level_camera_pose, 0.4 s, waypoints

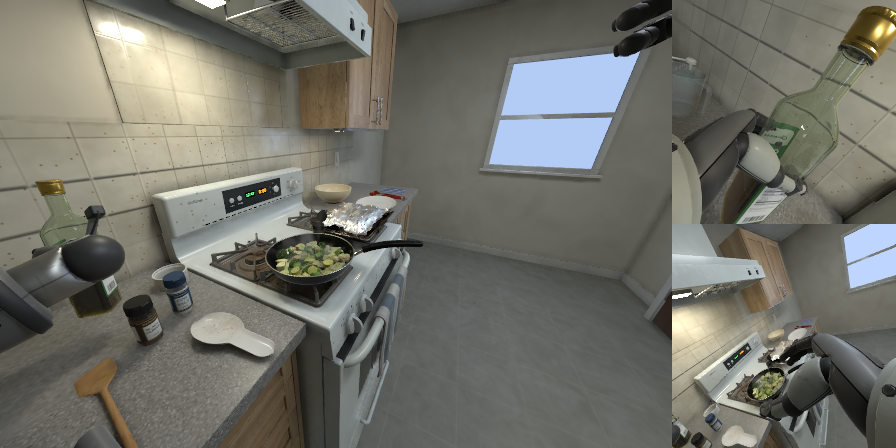R 171 -57 138, -79 45 42, 43 -10 90, 60, tips 13 3 104, 20 74 105, 5 76 105, -8 33 56, -18 33 50. L -541 230 418, -40 35 85, 91 2 42, 61, tips 11 -2 106, 18 -81 107, 3 -71 106, -11 -73 102, -24 -76 91. Head 28 22. Camera 442, 0 37 93, 100 0 0
R543486285421545542543490590060t500500500i500500500m500500500r500500500l500500500 L365558355460535585591502542061t500500500i500500500m500500500r500500500l500500500 E500500

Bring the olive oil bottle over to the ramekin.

R543486285421545542543490590035t501523498i500491500m500489499r500501498l500500498 L377537360470534589595503530047t501466497i500515502m500514497r500503500l500501500
